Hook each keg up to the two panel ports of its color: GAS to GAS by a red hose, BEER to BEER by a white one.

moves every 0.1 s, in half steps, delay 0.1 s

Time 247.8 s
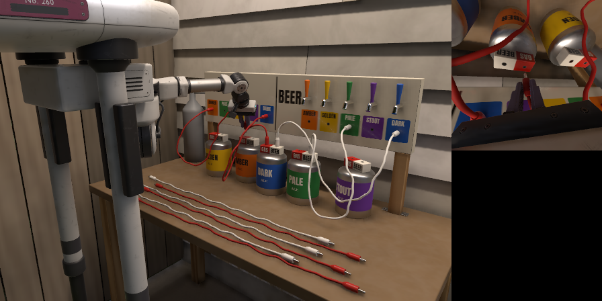C516 R519580617516583554404500528014e431534543

R497510495
R495520493
R498526500
R503526507
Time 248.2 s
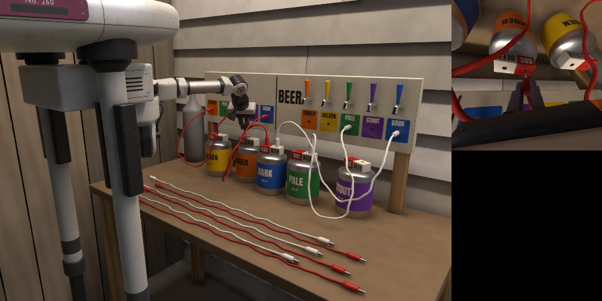C516 R519582616516583554404500528014e430534543

R503524507
R500520502
R500518500
R500516500
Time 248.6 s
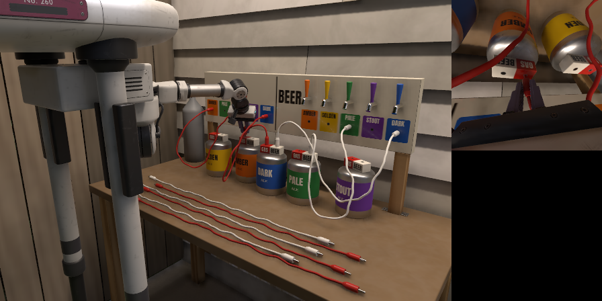C516 R519585617516583554404500528014e430536543

R500516500
hold
hold
hold
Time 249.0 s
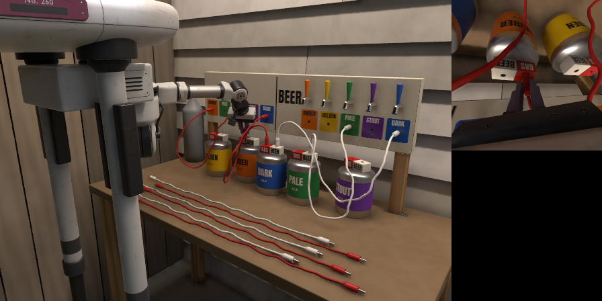C516 R519587617516582554404500528014e430537543

hold
R500524500498500502500
R502538502496500501500
R502548502495500503500
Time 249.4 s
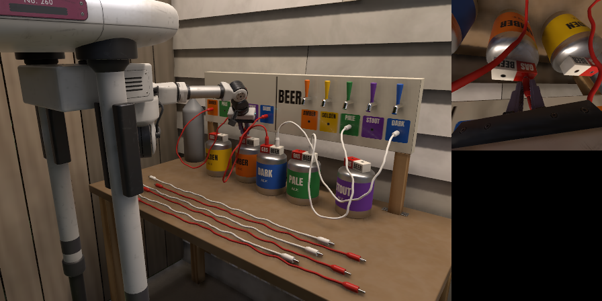C516 R519587617516582555404500528014e430537543

R502556502493500503500
hold
R501546504
R500530502
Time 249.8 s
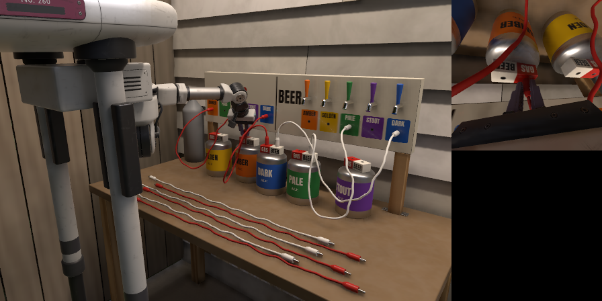C516 R519588617517582555404501528014e430538543

R500512502495500503500
R500502500
R500496500
R500494500500500502500
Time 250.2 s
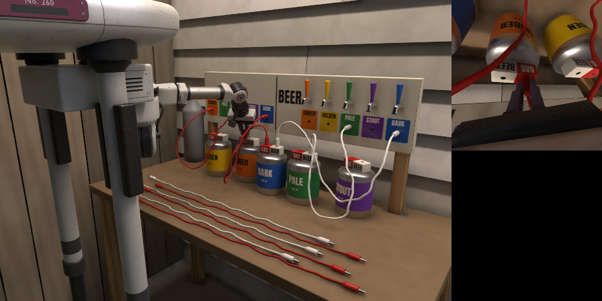C516 R519588617516583554404501528014e430537543

hold
hold
hold
R500494500500500500514
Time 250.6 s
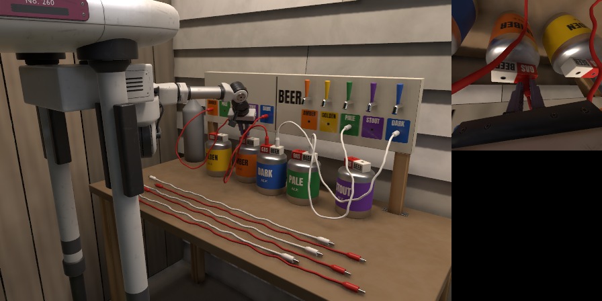C516 R519588617516583553404500528014e430537543

hold
hold
hold
hold
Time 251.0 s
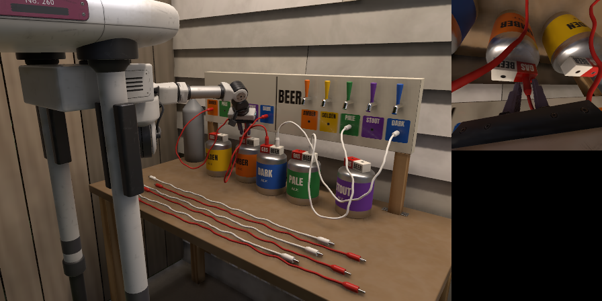C516 R519587617516583554404500528028e430537543

hold
R500500498
R498476491
R495446483500498500500
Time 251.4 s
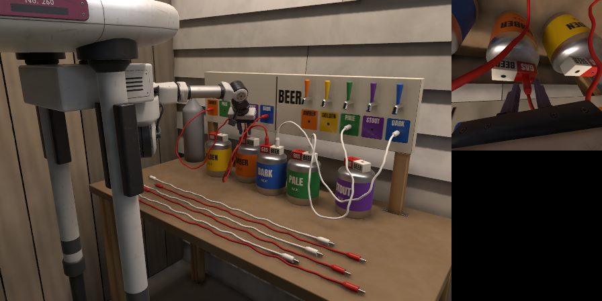C516 R519587617516583553404500528028e430537543

R489418473494484499500
R483406470488466500500e520452492
R483418472482448499500e540456493
R482444478476436495500
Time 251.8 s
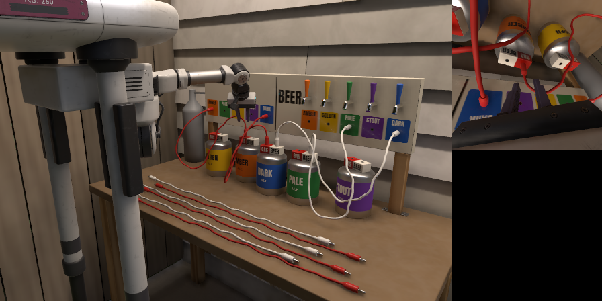C516 R516570611508586551401502512028e431528541

R485460483475430491500
R485468483476430489500
R481472480478430488500
R477476481480430486500
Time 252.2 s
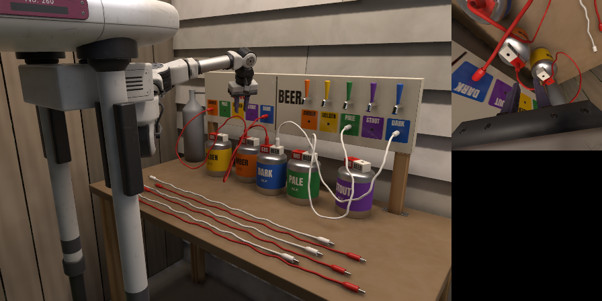C516 R513561608492594534408506462028e442523541

R469482480483430482500
R460490476483428481500
R446500473486428479500
R438506472488430477500
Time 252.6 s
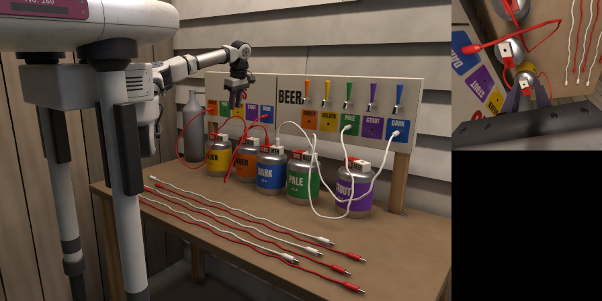C516 R505558603491598517440508420028e442521540

R428514470492430478500
R423518467494428477500
R415524465496428477500
R407528466499428475500
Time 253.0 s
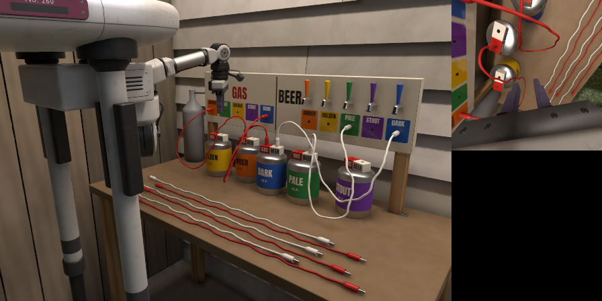C516 R490561596501599510489510401028e423524539

R397534464503428476500
R391540465504428478500
R389542464506430479500
R386544466508430479500e380538414
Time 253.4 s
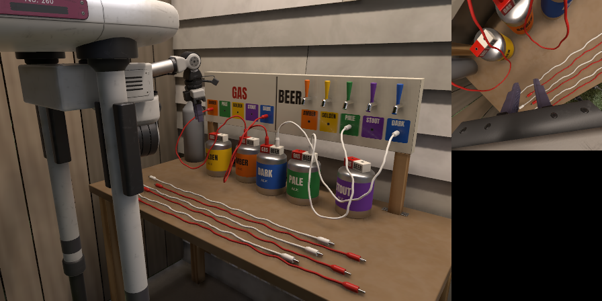C516 R468568589511598516541510409028e395528528

R386546468512430482500e393536408
R391548475516428483500e406536405
R398550480519428485500
R405554486521430486500
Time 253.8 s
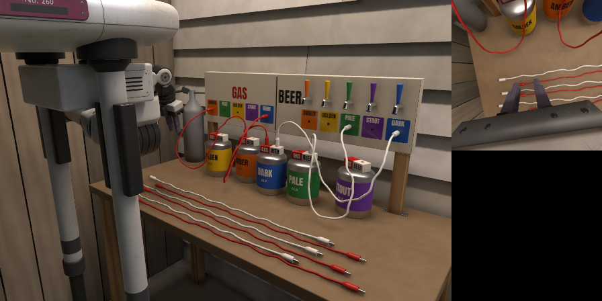C516 R445578582512594533582509443028e372536509

R414556494523430488500
R424558504524430490500
R438562515527430495500e487538481
R455568524529430499500e502544513
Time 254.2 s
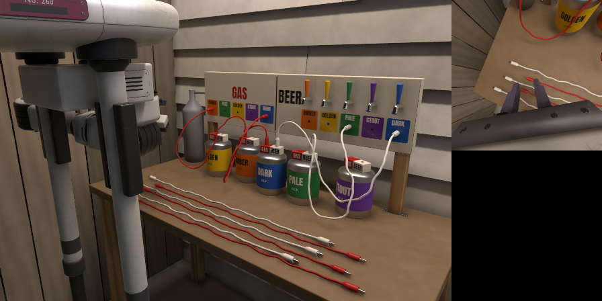C516 R428590582498586552599507492028e361542494

R476572538530432502500e526552554
R494574554531432506500
R508578563533434510500
R516580564532436512500e595550618
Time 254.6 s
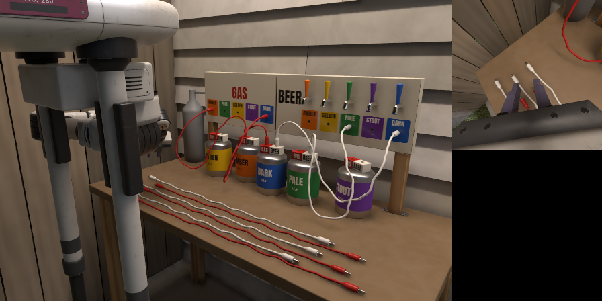C516 R423605591469573561591504541028e365553502

R515578558528444514500e601512611
R509572549524454515500e602490597
R499562536516470511500e579476568
R491554525507486505500e551478540
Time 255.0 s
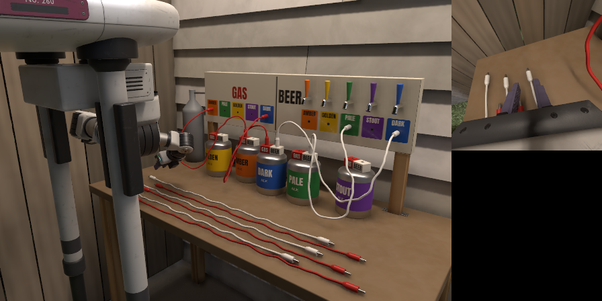C516 R426621602441558557569500572028e385558524

R489542516502494502500e527494519
R492530511e513502509
R495518505e506508503
hold
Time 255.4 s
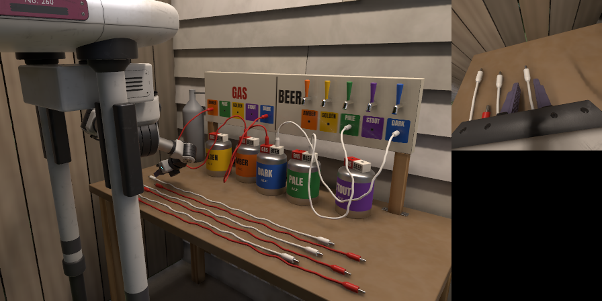C516 R424630605438556555566500575028e392556530

R500500500
hold
hold
hold
R483506513500502500500
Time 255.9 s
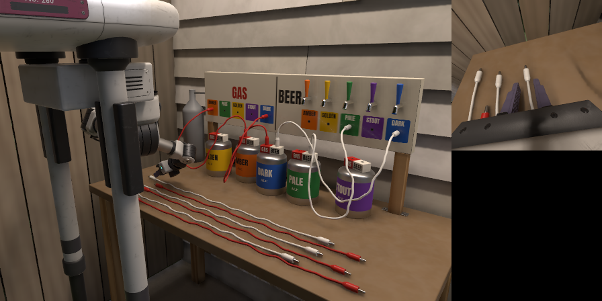C516 R424630605438556555566500575028e392557530

R468514528
R463520532
R468522527500502500500
R476524520
